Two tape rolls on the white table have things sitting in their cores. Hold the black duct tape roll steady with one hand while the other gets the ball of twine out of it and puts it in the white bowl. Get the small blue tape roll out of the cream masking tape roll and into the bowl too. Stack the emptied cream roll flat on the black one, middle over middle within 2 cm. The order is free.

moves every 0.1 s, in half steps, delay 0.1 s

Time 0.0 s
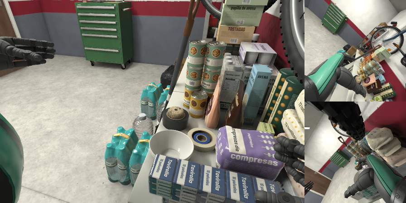C531 R541553291425511566566501575096t515488623i521606624m504606625r487607622l472604602e532598178 L431532362596519522523495403096t515512623i521394624m504394625r487393622l472396602e398599289

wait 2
Li501500500r500511501l500502501
Li502500500m501500500r500542494l502524507
Lm502500500r502564467l506554496
Lr503552448l507562468
Li501500500r502525456l504538454
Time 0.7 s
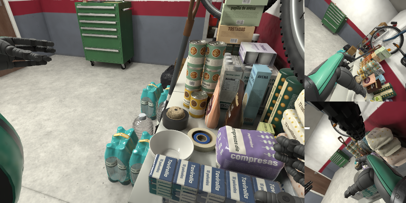C531 R541553291425511566566501575096t515488623i521606624m504606625r487607622l472604602e532598178 L431532362596519522523495403096t515512623i523395624m505394625r488436614l474422609e398599289

Ll502512462
Lr500500495l500500484
Lr500499495l501500494
L509508511502502504500l500500498
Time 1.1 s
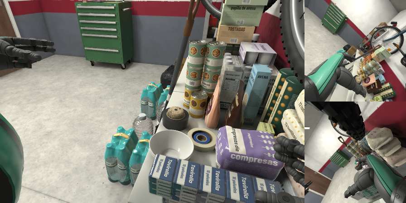C531 R541553291425511566566501575096t515488623i521606624m504606625r487607622l472604602e532598178 L431532362596519522523495403096t515512623i524395624m506394625r490461570l479461562e398599289

L526520528504504514500
L544534544507506522500
L558546556509508529500
L565552562511510533500
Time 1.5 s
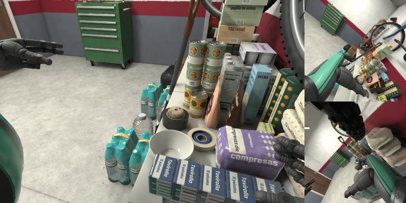C531 R541554291425511566566501575096t515488623i521606624m504606625r487607622l472604602e532598178 L436537367594526520520500402096t515512623i524395624m506394625r490460566l478461560e398598290

L570552563511510533500
L571552562511510533500
L574554559512510535500
L575554554512510535500
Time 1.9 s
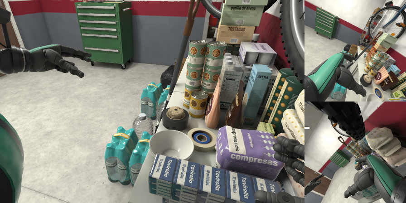C531 R541554291425511566566501575096t515488623i521606624m504606625r487607622l472604602e532598178 L450548380587547515511511401096t515512623i524395624m506394625r490460566l478461560e395595296

L579554550511510536500
L578554547509510535500
L581554544511510533500
L584554541512510535500
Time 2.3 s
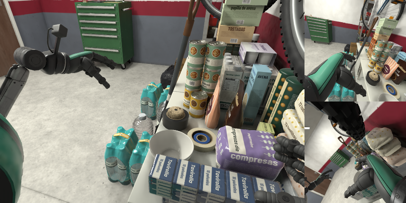C531 R541554291425511566566501575096t515488623i521606624m504606625r487607622l472604602e532598178 L465561391574566512499519402096t515512623i524395624m506394625r490460566l478461560e393589306

L586554538512510535500
L587554534512508535500
L589554532511508533500
L593554528511510533500
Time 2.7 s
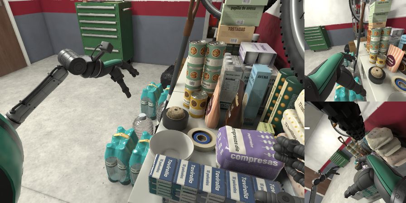C531 R541554291425511566566501575096t515488623i521606624m504606625r487607622l472604602e532598178 L482573399556581513486525404096t515512623i524395624m506394625r490460566l478461560e395581319

L594556523511512533500e532430579
L586550520511510530500e536422574
L575542515510508528500
L567536511510506522500e546428556
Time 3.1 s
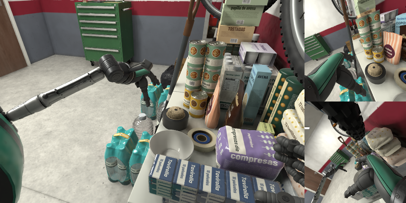C531 R541554291425511566566501575096t515488623i521606624m504606625r487607622l472604602e531598178 L501585404537592516472527408096t515512623i524395624m506394625r490460566l478461560e402568335

L557536510509506521500e550460541
L550532512507504519500e563514523
L552528511505504518500e570550508
L556528506505506515500e572554502
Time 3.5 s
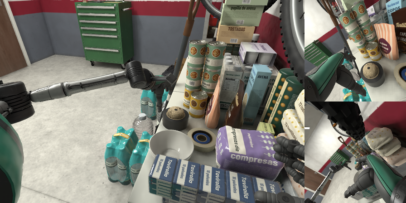C531 R541554291425511566566501575096t515488623i521606624m504606625r487607622l472604602e531598178 L512593406522595520464527411096t515512623i524395624m506394625r490460566l478461560e412560344

L550526504505506515500
L538520502505504512500
L521508500
R498498499
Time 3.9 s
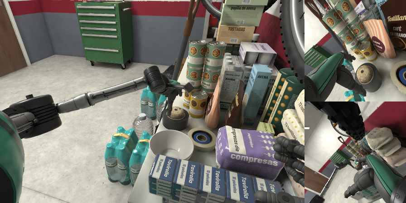C531 R541554291425511566566501575096t515488623i521606624m504606625r487607622l472604602e532598178 L522598407512597522457525413096t515512623i524395624m506394625r490460566l478461560e426569344

hold
L499498502
L502506504
L505526507
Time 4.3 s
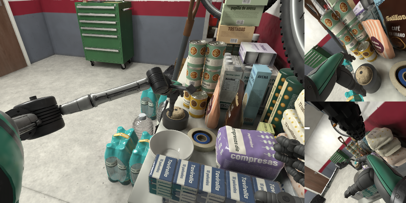C531 R541553291425511566566501575096t515488623i521606624m504606625r487607622l472604602e532598178 L523599407512597523457526413096t515512623i524395624m506394625r490460566l478461560e427569344

L508546509500502500500
L506556511
L505554510
L503546505
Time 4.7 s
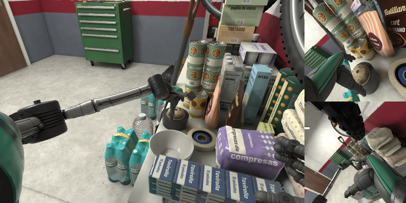C531 R541554291425511566566501575096t515488623i521606624m504606625r487607622l472604602e532598178 L524607409512597523456526414096t515512623i524395624m506394625r490460566l478461560e429572343

L502532501
L500516500
hold
hold
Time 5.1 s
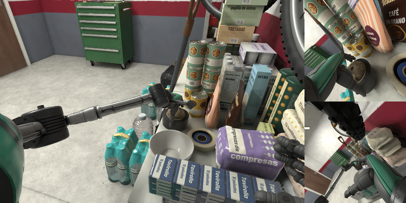C531 R541553291425511566566501575096t515488623i521606624m504606625r487607622l472604602e532598178 L525614410512597523456526414096t515513623i524395624m506394625r490460566l478461560e430575342

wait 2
L498504499502498501500
L498508499
L498510499t500499500
L500508500
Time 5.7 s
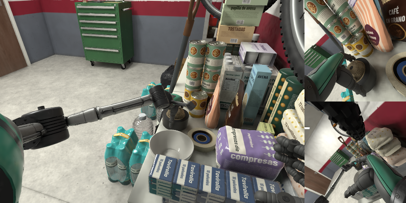C531 R541554291425511566566501575096t515488623i521606624m504606625r487607622l472604602e532598178 L525615410511597523457526414096t515513623i524395624m506394625r490460566l478461560e430576341

L500508500
L500510500t502499501
L500500500
Lt501499501
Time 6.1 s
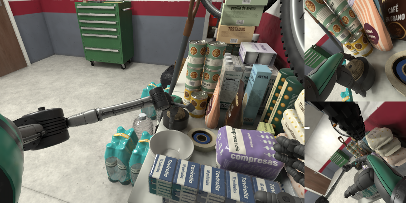C531 R541553291425511566566501575096t515488623i521606624m504606625r487607622l472604602e532598178 L525616410511596524457526414096t515513623i524395624m506393625r490460566l478461560e430576341

Lt499500500
L500498500
hold
Lm501501500
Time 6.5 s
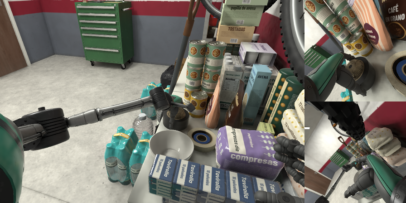C531 R541554291425511566566501575096t515488623i521606624m504606625r487607622l472604602e532598178 L525616410511597524457526414096t515512623i524394624m506393625r490460566l478461560e430576341

hold
L500496500
L500494500t500492501i500507501m500504500
Lt500486501i500513501m500510500
L498498499t500485501i500514501m500512500
Lt499500500m500512500
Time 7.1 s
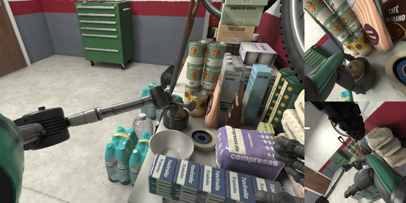C531 R541553291425511566566501575096t515488623i521606624m504606625r487607622l472604602e532598178 L525615410511597523457526414091t515506624i524402625m507398625r490460566l478461560e431576341

Lt500495501i500502501m500502501
Lt500485501i499506501m499504500r500500498l501499498
L500500500500500500500t501473501i499507501m499506500r500500497
Lt501472501i499511501m500510500l501499497
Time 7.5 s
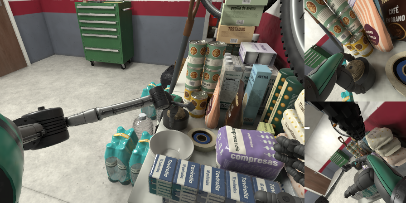C531 R541553291425511566566501575096t515488623i521606624m504606625r487607622l472604602e532598178 L525615410511597524457526414087t515505624i524404625m507402625r490460566l479461559e430576341

L500498500i499513501m500512500r500500497l501500497
L500490500r500500497
L500484500r500500497l500500498
Lt500474500r500500497l500500498
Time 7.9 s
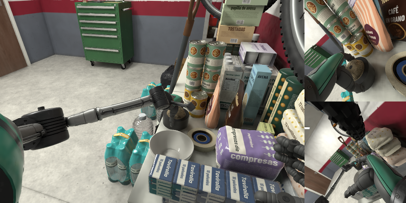C531 R541554291425511566566501575096t515488623i521606624m504606625r487607622l472604602e532598178 L525615410511597524457526414085t516503624i524404625m506402625r490460562l479460556e430576341

Ll500500498
Lr500499497l500499498
L500498500l500499498
L498494499r500499498
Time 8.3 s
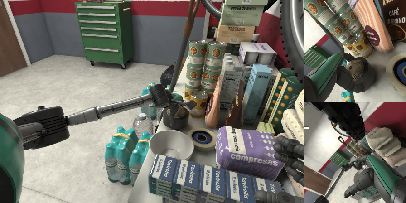C531 R541553291425511565566501575096t515488623i521606624m504606625r487607622l472604602e532598178 L525614410511597523457526414084t515502624i524405625m506402625r490460559l479460553e430575342

L498468499r500499498l500499498
L498434499
L500412500
L500408497r500498499
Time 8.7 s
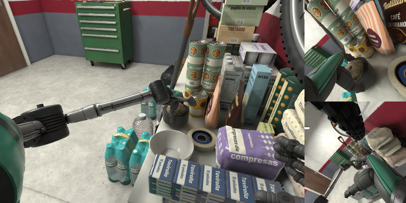C531 R541554291425511565566501575096t515488623i521606624m504606625r487607622l472604602e532598178 L524608410511597524457526414084t515502624i524405625m506402625r490459557l478459551e430574343

L500436497
L500472497
hold
hold
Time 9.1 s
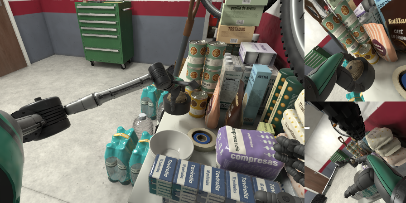C531 R541554291425511565566501575096t515488623i521606624m504606625r487607622l472604602e532598178 L525596410511597524457526414084t515502624i524405625m506402625r490457556l478459551e430570344

L500496500
hold
R500498500499502504500t500505501i500495501m500495500r500495500l500497502 L501490490500504500500
R502500501498504511500t500510501i500490501m500490500r500490500l500493504 L504474471500508500500
R502502501496508520500t500512503i500493502m500495500r500494500l500495503 L506456450500510500500
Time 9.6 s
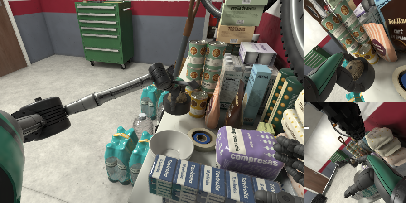C531 R541554291425510566566502575096t515489623i521604625m504605625r487606622l472604603e532598178 L525595409511597523456526414084t515502624i524405625m506402625r490457556l478459551e430570344

R504504501495512527500t500502500i500499500m500499500r500499500l500499500 L509442431500514500500
R506504502495514533500t500501500i500499500m500497500r500498500l500498501 L513438421500518500500e482478508
R505504504494514534500t500515501i500492501m500494500 L514436417500520500500
R505506504494514534500t500499500i500501500m500499500r500499500 L514438414500520500500
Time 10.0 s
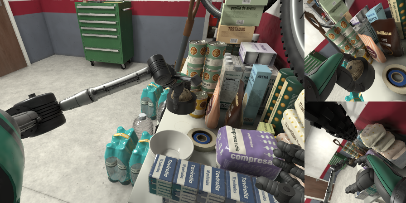C531 R543554292430499571570517569087t515497625i521598626m504599625r487599622l472598606e529600177 L527585396514597522448526419084t515502624i524405625m506402625r490457556l478459551e427567345

R505504504492514533500t500505500i500498500m500498500r500499500 L512438413500520500500
R505504504492514533500t501516499i500492500m500495500 L512442413500520500500
R502504504494514534500t500495499i500501499m500499500 L514442411498520499500
R502504504494514534500t500491499i500503499 L515446410498520499500
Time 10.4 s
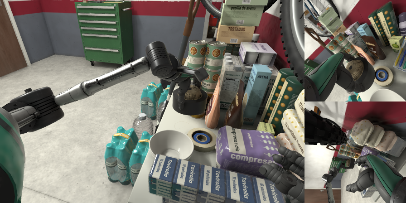C531 R544555293439487578570538561072t515506626i521592626m504595625r488597622l472597606e525602178 L530573379517596521437527427084t515502624i524405625m506402625r490457556l478459551e426564347

R503504503494514534500i500506499m500503500e473512516 L516448408500520500500
R503502503494514534500 L516450408500522500500
R502502504494514534500 L515452407500522500500
R502502504492514533500e496502507 L515456407499522502500
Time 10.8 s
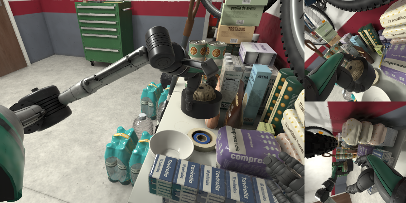C531 R545555295452477585564557551082t515498625i521596625m504595625r488597622l472597606e520605181 L534563360520596518427527437084t515502624i524405625m506402625r490457556l478459551e432564347

R502502504492512533500e503498503 L516458405499522502500
R503502503492512533500e503498505 L516460405500522500500
R502502504494514534500e503498508 L514462408498520499500
R502502504494514534500e510496504 L511468420498518499500
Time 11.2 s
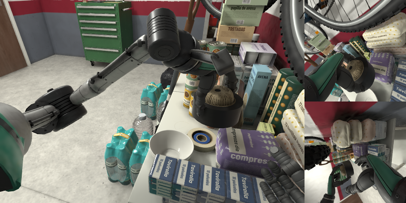C531 R546556296467472590552574542083t515498625i521596625m504596625r488597622l472597606e519605183 L537555340522597514418526449084t515502624i524405625m506402625r490457556l478459551e442565347

R502502504494514534500e516494503 L510476440500514500500
R502500504494514534500e517492504 L507484461500510500500
R502500507492514533500e520490507 L503492481
R502500507492514533500e522488508
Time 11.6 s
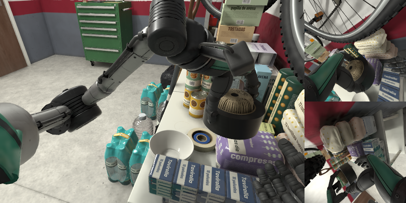C531 R548556297484470594536587534083t515498625i521596625m504596625r488597622l472597606e522604184 L539550327523597512413526457084t515502624i524405625m506402625r490457556l478459551e451564346

R503502505494514534500e522488508 Lt500475500m501512500
R503502505494514534500e517490514
R503500505494512532500e513492519
R500500506495510527500e512490516
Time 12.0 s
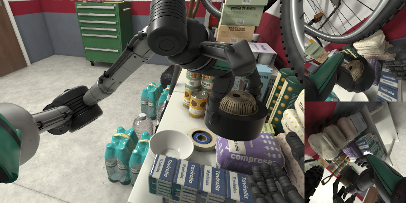C531 R549557298501473596517595526083t515498625i521596625m504596625r488597622l472597606e526601186 L540550326523597511413526458084t515502624i524405625m507402625r490457556l478459551e452564346

R500500503496508520500e516490509
R502498501497506513500
hold
R500498500500500503500
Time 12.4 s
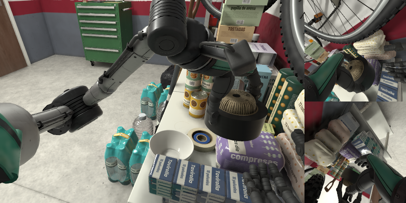C531 R550557299511477597504597522083t515498625i521596625m504596625r488597622l472597606e528600189 L540550326523597511413526458084t515502624i524405625m507402625r490457556l478459551e452564346

hold
hold
hold
R497500521e517488504
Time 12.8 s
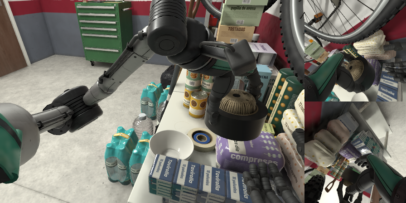C531 R550557299511477597502597522083t515498625i521596625m504596625r488597622l472597606e528600189 L540550326523597511413526458084t515502624i524405625m507402625r490457556l478459551e452564346

R496502544e534476513
R495502557e542466518
R498502557e536468526
R501500554e530470529
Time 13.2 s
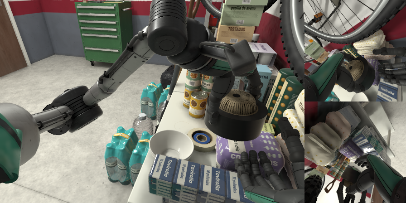C531 R550558308512477597503597522083t515498625i521596625m504596625r488597622l472597606e534596191 L540550326523597511413526458084t515502624i524405625m507402625r490457556l478459551e452564346

R502500549e529470528
R503498545e528466522
R503498537e527468515
R501498520e518480507
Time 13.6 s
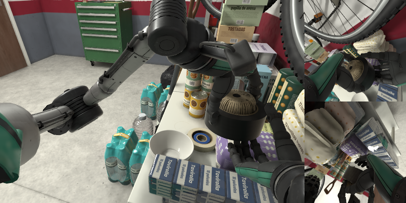C531 R550558319512477597503597522083t515498625i521596625m504596625r488597622l472597606e540589197 L540550326523597511413526458084t515502624i524405625m507402625r490457556l478459551e452564346

hold
hold
Rt500502500i500497500m500497500r500497500l500498501
Rt500507500i500492500m500492500r500492500l501493503
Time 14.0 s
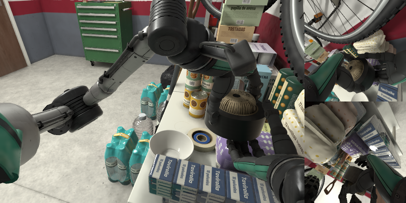C531 R551558320512477597503597522083t515498625i521596625m504596625r488597622l472597606e542587198 L540550326523597511413526458084t515502624i524405625m507402625r490457556l478459551e452564346

Rt500511500i500488500m500488500r500488500l501489503
Rt500510500i500488500m500488500r500488500l500489502
Rt500510500i500488500m500488500r500488500l500489500 Lt502475500i498512501
Rt500509500i500488500m500488500r500488500l500489500
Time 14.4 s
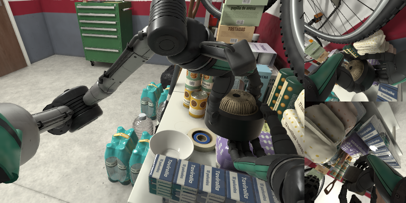C531 R551558320511477597503597522059t515509625i521582625m504583625r488584622l473584610e542587198 L540550326523597511413526458084t515502624i524405625m507402625r490457556l478459551e452564346

Rt500509500i500488500m500488500r500488500l500489500
Rt500504500i500495500m500495500r500490500l500495500
Rt500497500i500501500m500495500r500501500l500496500
Rt500505499i500496499m500500499r500499499l500496500
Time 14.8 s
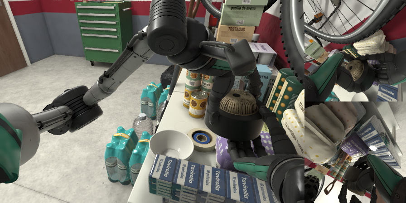C531 R551558320511478597503597522046t515512625i521575626m504571626r488573622l473573609e542587198 L540550326523597511413526458084t516502624i524405625m507402625r490457556l478459551e452564346

Rt500514498i500492498m500497499r500498499 L498498499
Rt501522497i500488498m500496499
Rm500495499
Rt501521496i499486497m500493498l500497500 Lt500475500
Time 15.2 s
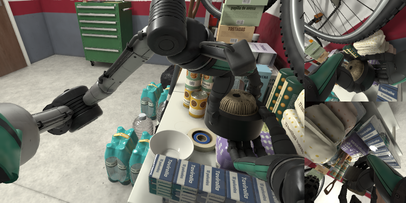C531 R551558320511478597503597522043t515515624i521575626m504571625r488574622l472570609e542587198 L539550326523597511413526458084t516502624i524405625m507402625r490457556l478459551e452564346

Ri499485497m500492498
hold
Rr500497499 L498500499r499500500
hold
hold
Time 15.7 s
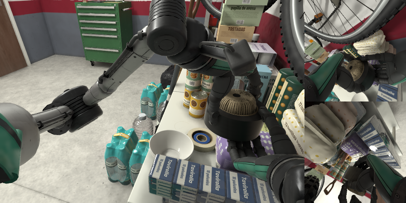C531 R551558320511478597503598522042t515515624i520575626m504570625r487573622l472568610e542587198 L539550326524597511413526458084t516503624i524405625m507402625r490457556l478459551e452564346

Lt500475500
R498498499500500500500
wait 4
Lt500475500
hold
hold
hold
Lt500480501i499510501m500509500
Lt500493501i500504501m500504500
Lt500501500i500499500m500499500
Lt500501500i500499500
R500498500 Lt500501500i500498500m500498500
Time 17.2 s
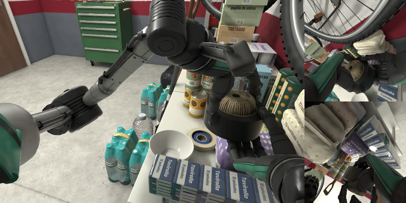C531 R550558320511478597503598521042t515515624i521575626m504569625r487573621l472568610e542587198 L539550326524597511413526458087t515505624i524404625m507401625r490457556l478459551e451564346

Lt500501500i500497500m500497500
Lt500504500i500494500m500495500r500500501l500500501
Lt500508498i500492499m500494500r500502504l500501503
Ri500484497m500497499 Lt500506499r500501503l501503504
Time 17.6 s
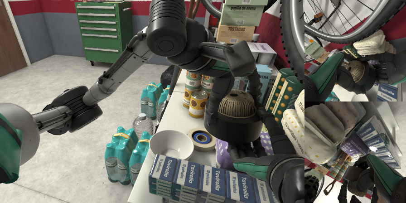C531 R551559320511478597503598522040t514516624i521575626m504567625r488571621l473568610e542587198 L539550326523597511413526458096t515508624i524398625m507397625r490457556l478459551e451564346

Lt500503499r500502506l500501504
Ll501500502
Lr500500504l501500502
Rt504519497r500499500 Lr500499503l501500502
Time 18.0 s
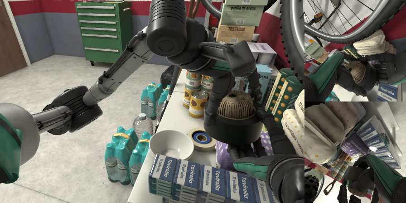C531 R551559320511478597503598522040t513516624i522575626m504566625r488571621l473568609e542587198 L539550326523597511413526458096t516513623i524394624m507394625r490460563l478460556e452564346

Lr500500502
Lr500500502l500500502
Ll500500502
Rt505519497l498498500 Lr500500501
hold
